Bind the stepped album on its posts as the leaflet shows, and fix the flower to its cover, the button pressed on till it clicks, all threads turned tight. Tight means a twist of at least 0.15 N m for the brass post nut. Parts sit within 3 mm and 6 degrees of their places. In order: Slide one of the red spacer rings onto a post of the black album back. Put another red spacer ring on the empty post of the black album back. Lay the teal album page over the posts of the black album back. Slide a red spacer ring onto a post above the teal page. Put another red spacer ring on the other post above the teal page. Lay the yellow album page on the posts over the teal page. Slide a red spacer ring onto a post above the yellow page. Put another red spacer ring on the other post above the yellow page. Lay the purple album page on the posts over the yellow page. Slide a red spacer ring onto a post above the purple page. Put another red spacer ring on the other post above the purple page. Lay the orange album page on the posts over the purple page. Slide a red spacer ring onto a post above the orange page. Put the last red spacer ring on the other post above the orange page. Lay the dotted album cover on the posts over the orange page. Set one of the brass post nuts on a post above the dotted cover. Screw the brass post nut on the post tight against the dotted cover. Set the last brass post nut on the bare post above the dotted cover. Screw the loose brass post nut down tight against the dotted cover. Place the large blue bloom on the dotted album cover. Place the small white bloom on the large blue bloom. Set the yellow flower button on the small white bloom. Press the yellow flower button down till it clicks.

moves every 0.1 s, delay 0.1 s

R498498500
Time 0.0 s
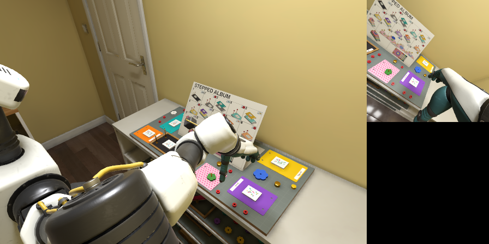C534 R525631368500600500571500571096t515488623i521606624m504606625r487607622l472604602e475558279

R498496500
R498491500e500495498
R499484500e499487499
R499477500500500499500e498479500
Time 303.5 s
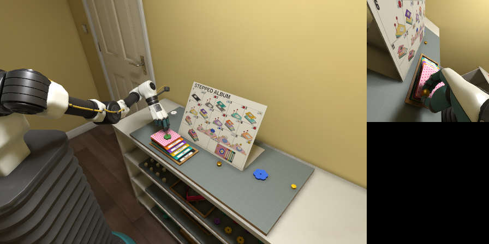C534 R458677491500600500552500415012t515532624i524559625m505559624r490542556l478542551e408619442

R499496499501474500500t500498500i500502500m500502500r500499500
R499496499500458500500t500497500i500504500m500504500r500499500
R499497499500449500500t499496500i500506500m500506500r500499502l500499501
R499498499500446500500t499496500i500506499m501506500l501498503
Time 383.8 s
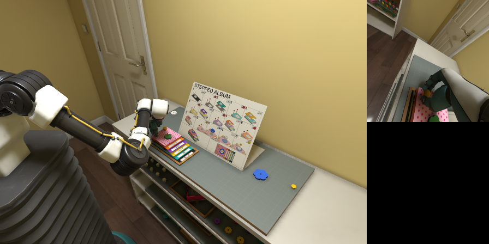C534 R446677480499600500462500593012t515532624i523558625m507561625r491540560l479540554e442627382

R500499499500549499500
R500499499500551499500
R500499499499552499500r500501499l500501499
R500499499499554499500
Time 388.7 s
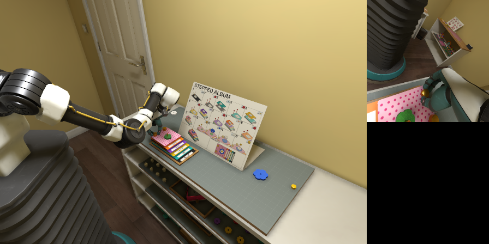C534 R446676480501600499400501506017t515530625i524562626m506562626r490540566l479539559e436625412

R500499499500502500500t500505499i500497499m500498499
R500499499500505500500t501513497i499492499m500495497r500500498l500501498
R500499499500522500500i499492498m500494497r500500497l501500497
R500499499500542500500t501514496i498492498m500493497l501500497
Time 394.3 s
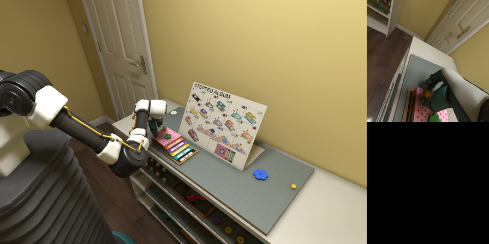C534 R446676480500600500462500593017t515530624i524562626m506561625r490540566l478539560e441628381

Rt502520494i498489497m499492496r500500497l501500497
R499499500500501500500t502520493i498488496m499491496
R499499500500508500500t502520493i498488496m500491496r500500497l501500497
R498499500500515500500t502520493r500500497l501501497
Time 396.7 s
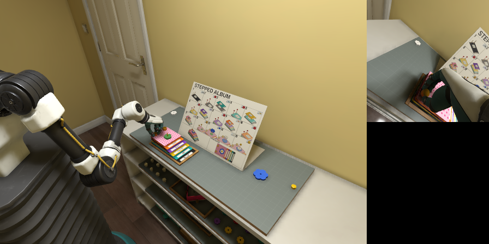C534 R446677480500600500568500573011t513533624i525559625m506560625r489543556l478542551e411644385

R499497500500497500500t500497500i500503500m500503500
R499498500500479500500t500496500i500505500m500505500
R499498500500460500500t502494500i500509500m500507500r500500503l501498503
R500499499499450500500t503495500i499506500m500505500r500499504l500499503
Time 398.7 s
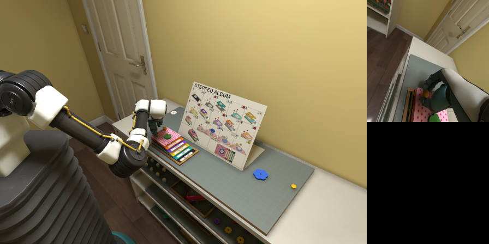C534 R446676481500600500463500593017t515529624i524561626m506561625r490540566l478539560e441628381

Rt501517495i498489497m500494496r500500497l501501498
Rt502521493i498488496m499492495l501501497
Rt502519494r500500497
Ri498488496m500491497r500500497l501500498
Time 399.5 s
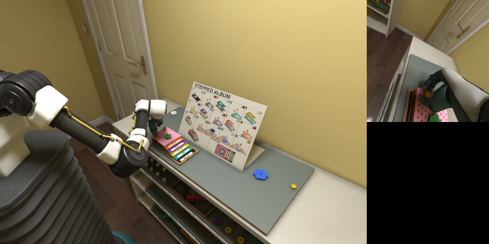C534 R446676481500600500463500593013t515531624i525559626m507560625r490540561l479540555e441628381

hold
Rr500501498l501501498
R499499500500502500500
R499499500500509500500
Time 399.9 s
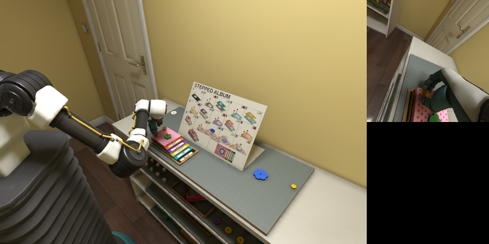C534 R446676481500600500463500593013t515531624i525559626m507560625r490541558l479540553e441628381

R499499500500516500500t502519494m499492496r500501499l500501499
R499500500500519500500
R499500500500520500500
R499499500500520499500t505519494r499501499l500501499
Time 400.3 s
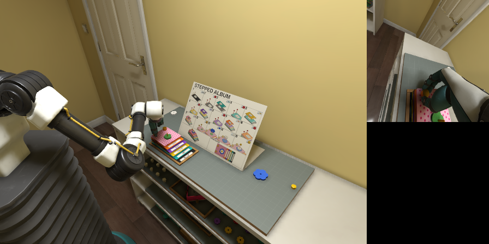C534 R446676480499600500481500598013t513531624i525559625m506560625r490542557l479541552e438630379

R499499500500519499500
R499499500500519500500t507520493i496488495m500490496
R500499501500520500500t508523492i496487495m500489496
R500499500499520499500t508526490i496486494m499487494
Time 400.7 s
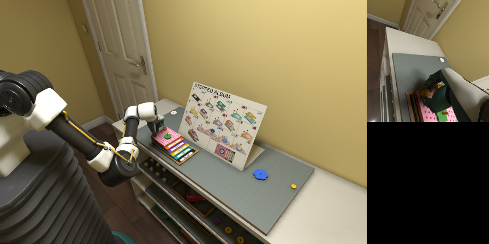C534 R446677480499600500512500599012t512532624i525558625m506560625r489543556l478542551e430636378

R500499500499520499500t508526490
R500499500500520500500
R500499501500520500500t509526489
R500499501500520499500
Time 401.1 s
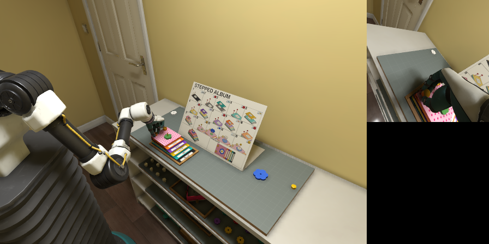C534 R446677480499600500536500593011t513532624i525557625m505560625r489543556l478542551e423640380

R500499500500520499500
R500499500500520500500
R500499500500517500500
R500499500499510499500
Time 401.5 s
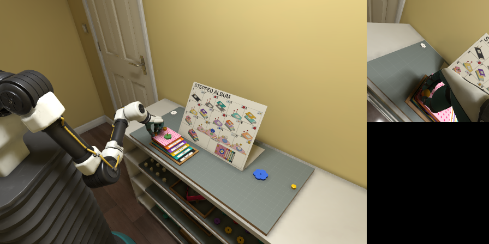C534 R446677481499600500563500577011t513532624i525557625m505560625r489543556l478542551e413644385

R500499500499504499500
hold
hold
R500497500500500500500t507518494i497491497m500492497
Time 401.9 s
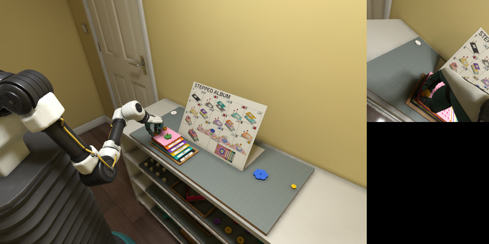C534 R446677480500600500568500573011t513532624i525557625m505560625r489543556l478542551e411644386

R500496500t502504499i499498499m500498499
Rt500498500i500501500m500501500
R500497500500497500500t500497500i500503500m500503500
R499497500500481500500t501494500i500508500m500506500r500500501l500500501
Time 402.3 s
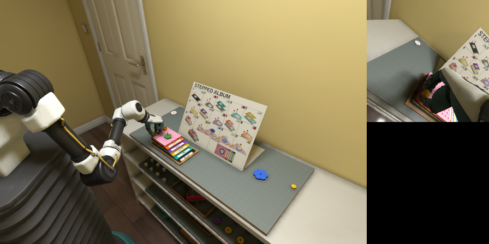C534 R446676481500600500568500573015t512530624i525559625m505561625r489543556l478542551e412644386

R499498500500464500500t502495500i500509500m500506500r500500503l501498503
R499499499500455500500t502496500i499507500m501504500r500499504l501497504
R499498499500453500500t501500500i499503500r500498507l500499503
R498498500500454501500r500499504l500499502
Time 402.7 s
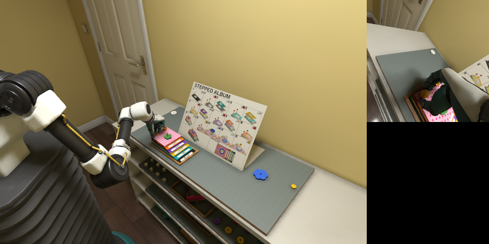C534 R447676480500600499525500597028t514524624i524568625m506567625r490542559l478540554e424639380

R498498500500456501500r500501503l500500502
R498498501501471501500r500500502
Rr500499503l501500502
hold
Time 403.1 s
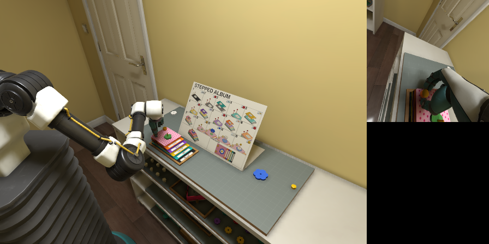C534 R447676481500600500476500597027t514525624i524568625m506568625r490541564l478540557e439629379

Rl501500502
hold
Rt501504500i500496500m500495500l500500502
R500499499
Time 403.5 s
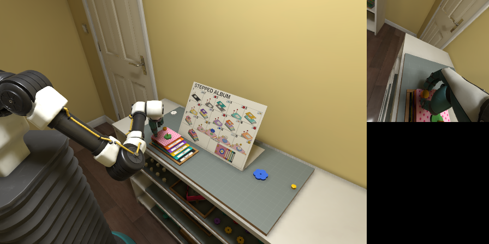C534 R446676481500600500476500597027t515525624i524568625m506567625r490540566l479540559e439629379

Ri500496500m500495500
Rt500503500i500496500m500495500
Ri500496500m500495500
Rt500500501i500496500m500498500
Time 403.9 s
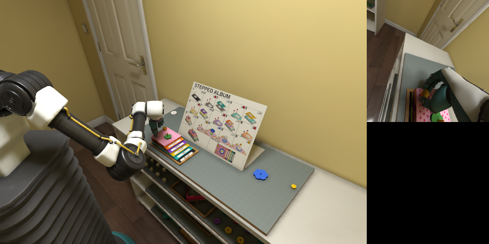C534 R447676480500600500476500597018t515529624i524563625m506561626r490540566l478539560e440629379

Rt500504499i499498499m500498498
Rt501515496i499494498m500493497r500500498l501500498
Rt503525490i498490496m499489494r500500497
Rt502519493i499492497m500491496l501500497
R499499500500504500500i498491497m500490496r500500497
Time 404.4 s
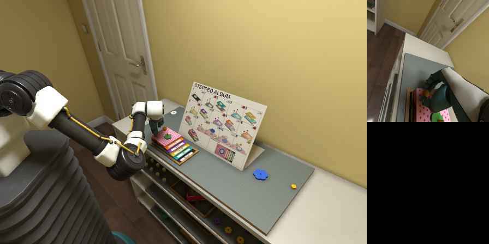C534 R447676480500600500476500597013t516532624i524561625m506559625r490540564l479540558e440629379

R499499500500511499500t501518494r500500497l501500498
R498499500500517499500r500500497l500500498
R499500500500520500500r500500497l500500498
R499500500500520500500
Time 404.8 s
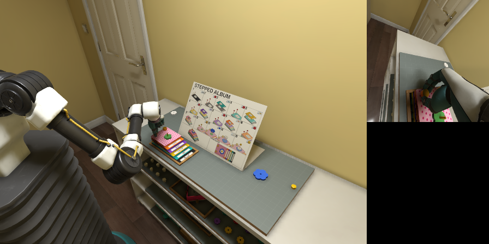C534 R447676480500600500493500600014t513531623i523561625m507560625r490540561l479540555e437631378

R499499500500520500500t505519494r500501497l500501498
R499499500500520500500t506520493i499490497m499489495l500501498
R499499500499520500500t508523492i498489496m499487494l500501498
R499499500500520499500t509525490i498487495m499486493r500501499l500501498
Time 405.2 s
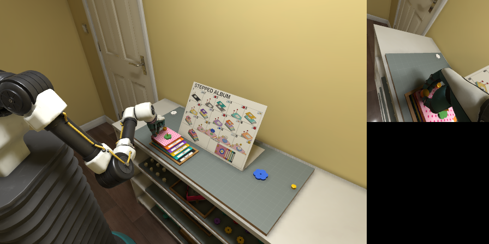C534 R447677480500600500521500598012t511532623i524561625m507559625r490541558l478541553e429636378

R498499500500520499500i497486495
R498498501500519500500m499489495r500501499
R498498501500519500500t510524491r500501499
R498499501500520500500
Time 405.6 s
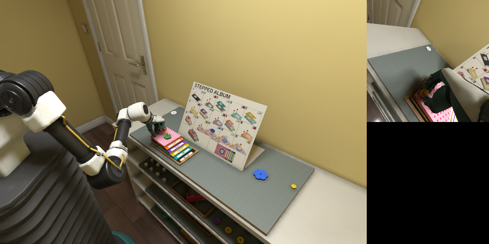C534 R447677480500600500548500588009t510534622i524561625m507556624r490541557l478541551e421641380

R498499501500520500500t511523491i497481493m499493497r499502499
R498499501500516500500t512522491i496479492m500500501
Rt512520492i496480492m500497499
R498499502499502500500
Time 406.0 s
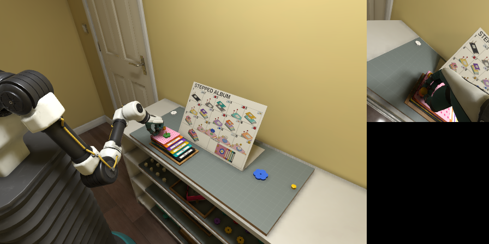C534 R447677480500600501568500574001t511538622i525562626m506548621r490543556l478542551e413644384

hold
Rt513520492
hold
Rt510516495i496485495m500499499
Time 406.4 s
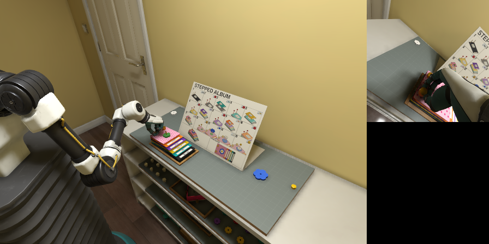C534 R447677480500600500568500573001t511538622i525561625m506547621r489543556l478542551e412644385

R498499501t503506499i498495499m500499500
Rt499499500i500501500m500501500
R498498501t500498499i500503500m500503500
Rt501496499i501505499m500505500
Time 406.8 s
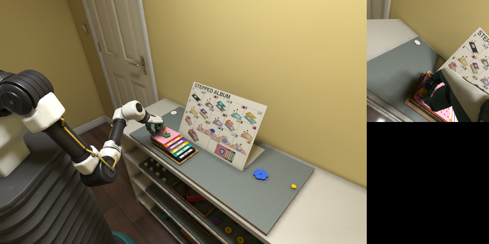C534 R447676480500600500568500573004t510536623i525563626m506548621r489543556l478542551e412644385

R498497502t503489501i500509500m501517503r500498504l501499504
R499496502t505487502i499507500m501522504r500499503l500499503
Rt504491502i498502500m500522504r500498507l501498506
R499497500t502498501i499498500m499511502r500499504l500499503
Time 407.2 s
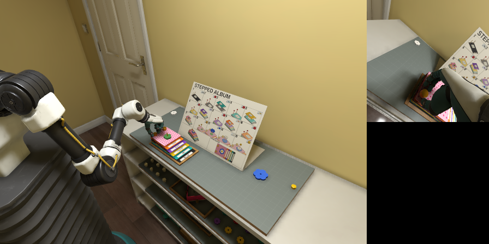C534 R447676480500600500568500573030t514524624i525571626m507567624r490542559l478541554e412644386

R499497500t500502500m499500501r500500504l500500503
Rt500502500i500499500m500496500r500500502l500500502
Rm500496500r500500502l501499502
Rm500498500l501500501
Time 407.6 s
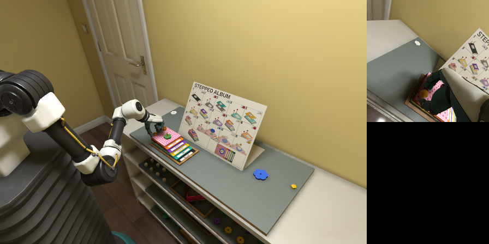C534 R447675480499600500568501573030t515524624i524569626m506570625r490541564l478540558e412644386

R499498500r500500501l501500501
Rr500499501
hold
Rr500499501
hold
hold
R499499501
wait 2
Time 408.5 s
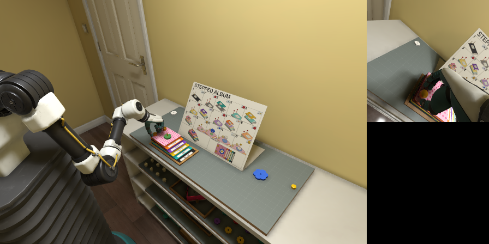C534 R447675481500600500568501573029t515524624i524569626m506569625r490540566l479539559e412644386

hold
R498500499t500505500i500494500m500495500
R497502499
Rt500505500i500494500m500495500
Rt500505500i500494500m500495500
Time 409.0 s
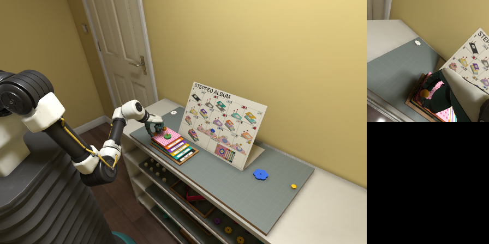C534 R446676480500600500568500573020t515529624i524563626m506564625r490540566l479539559e411644386

Ri500494500m500495500
Rt500499500i499498500m500495500
Rt500506498i499495498m500497498
Rt502518494i498491496m500494496r500501498l500500498
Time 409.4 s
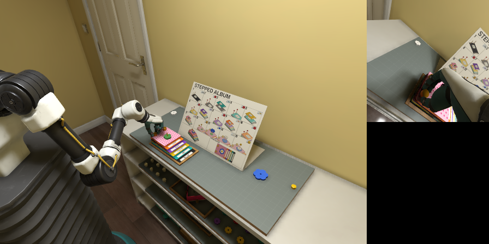C534 R446676480500600500568500573017t515529625i524561626m506561626r490540566l479539559e412644386

Rt503527490i498487495m499490494r500500497
R499498500500501499500l501500497
R499498500500509499500t503524491m500490496r500500497
R499499500500517500500t503524491i497487495m500490496r500500497l501501498
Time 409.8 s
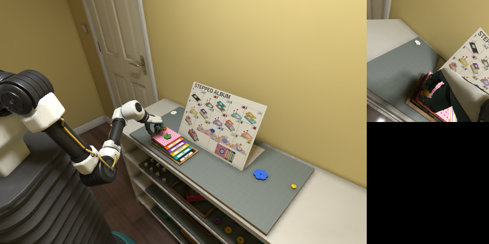C534 R446676480500600500569500572013t515532624i525560625m505560624r490540563l479539557e411644386

R499499500500521500500i497486495l501500498
R499500500500521500500t504526490m499488495r500500497l500500498
R499500500500522500500t505523492i497487496m500489496l500500498
R499500500500520500500t508525490i496487495m500488494r500501497l500500498
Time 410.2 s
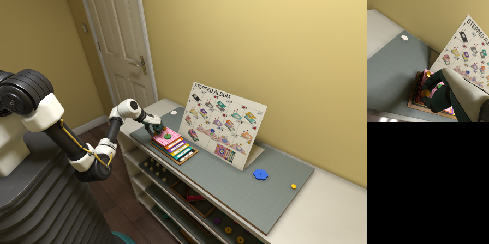C534 R446677480500600500587500549012t511533624i525559625m506560625r490540560l479540554e405645391

R499499500500513500500t509527489i496486494m500487494l500501498
Rt510526490r500501498
Rt511526490l500501499
Rr500501499l500501499
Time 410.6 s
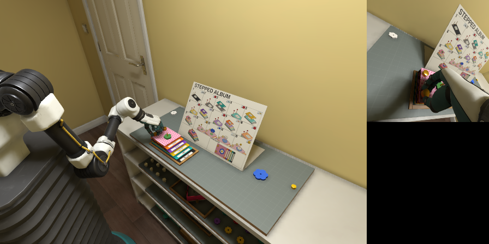C534 R446677480499600500594500535011t510533623i525558625m506561625r490541557l478541552e401645396

R499499500
Rt512527489r500501499l500501499
R499499500500504499500
R499499500500509499500
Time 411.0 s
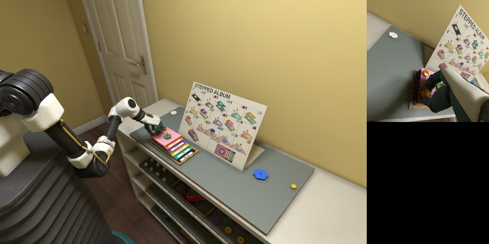C534 R446677480500600500594500535012t511533624i525558625m506561625r490542556l478542551e401645396

R499499500500510500500t511527489r499501500
hold
hold
hold
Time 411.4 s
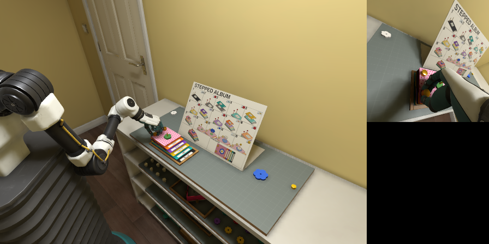C534 R446677481500600500597500525011t516532624i525557625m506561625r490543556l478542551e400645398

hold
R499498499500507500500
R499498499500512500500
R499498500500509500500
hold
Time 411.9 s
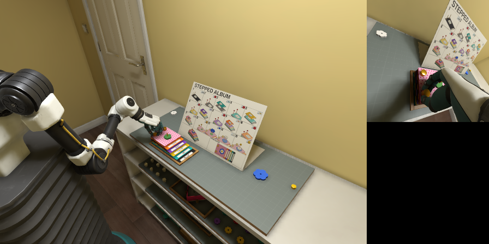C534 R446677480500600500599500516011t516533624i525557625m506561625r490543556l478542551e399645401

hold
R500498499500506500500
R499498499500511500500
R499498500500509500500
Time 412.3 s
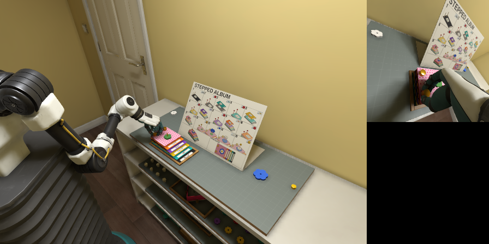C534 R446677480500600500600500510011t516532624i525557625m506561625r490543556l478542551e398644403

R499498500500504500500
hold
hold
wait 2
Rt506527489i496489496m499485493
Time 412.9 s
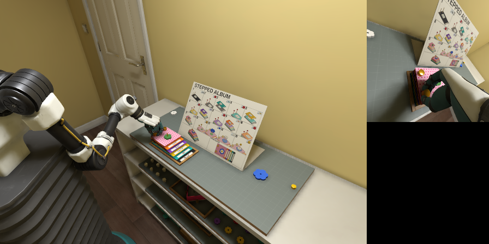C534 R446677481500600500600500504011t515532624i524557625m506561625r490543556l478542551e398644403

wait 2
R499497499500506500500
R499497498500511500500
R499498499500510500500
hold
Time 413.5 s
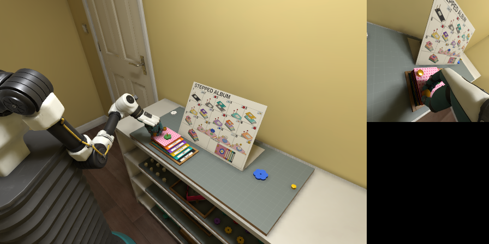C534 R446677480500600500600500495011t514532624i524557625m506561625r490543556l478542551e398644405

R499498499
hold
hold
R499498499500506500500
R499497499500511500500
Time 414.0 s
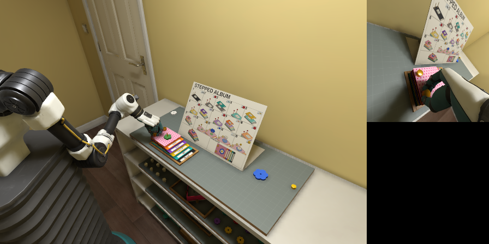C534 R446677481500600500600500493011t514532624i523557625m506561625r490543556l478542551e397643406

R499497499500509500500
hold
hold
hold
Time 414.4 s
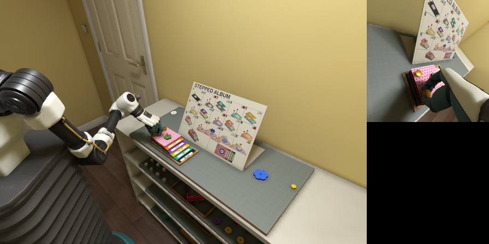C534 R446677481500600499599500484011t514533624i523557625m506561625r490543556l478542551e397642409

hold
R499496498t505514495i499495498m500492496
R499494498t500501500i500499500m500499500
R499494498t500498500i500502500m500502500
Rt500496500i499504500m500504500
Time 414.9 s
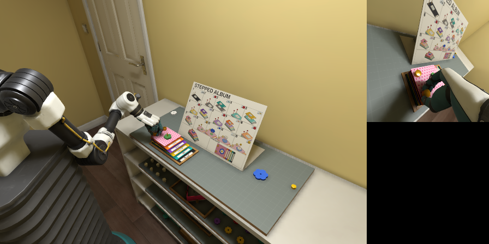C534 R446676480500600500599500484014t514531624i524558625m506563626r490543556l478542551e397643409

R499497499t501493499i500509499m500507499r500499502l500499501
Rt501494500i500509500r500499504l501497503
Rt501497500i500507500m500502500l500499504
Ri500502500r500499506l501499503
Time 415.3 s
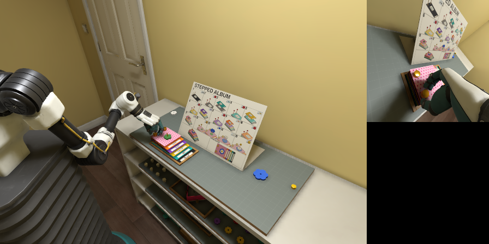C534 R446676480500600500599500483029t514524624i524568625m506569625r490541559l478540553e397642409

Rl501499505
Ri500499500r500499505
Rr500500502l500500504
Rr500500502l500500502
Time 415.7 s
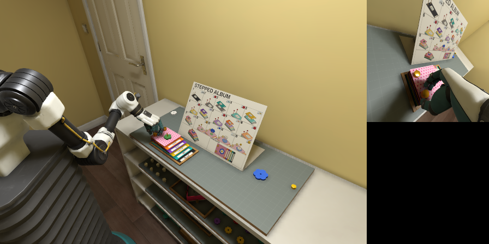C534 R446676480500600500599500483029t515525624i524568625m506568625r490540565l479539558e398642409

hold
Rt501502500m500499500
R499499500t501509498i499496499m500495498r500500498l501501498
R499500500501490500500t500503500i500499500m500498500r500500499l501500500
R499499500501473501500t501509498i499495499m500495498r500500498l500500498
R500499499500459500500t500496501i500502501m500503501r500500501l500500501
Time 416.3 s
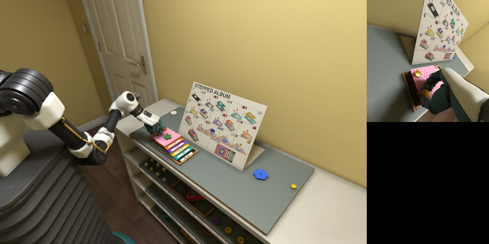C534 R446676480500600500600500493021t515530623i523566625m506565625r490540565l479539559e398644404

R500498499500454500500t499495502
R500498499500453500500t499494502
R499498499501453500500
R498498500501463500500t500500499
